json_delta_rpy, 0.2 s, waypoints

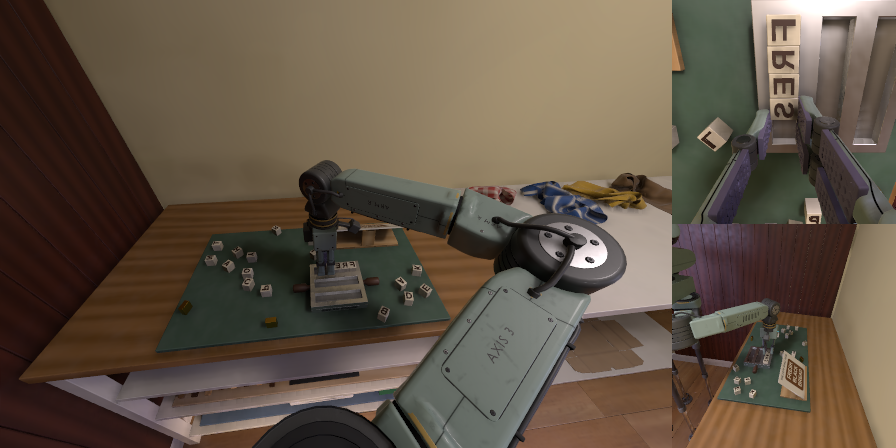R 644 -28 59, 0 0 -100, -100 1 0, 23. Base. Camera 242 -10 514, 78 -9 -62, -11 -99 0

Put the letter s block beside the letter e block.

{"arm": {"position": {"x": 0.9, "y": -1.1, "z": 0.0}, "grip": 0.31}, "base": {"forward": 0.1, "left": 0.0, "turn_left": 0.0}}
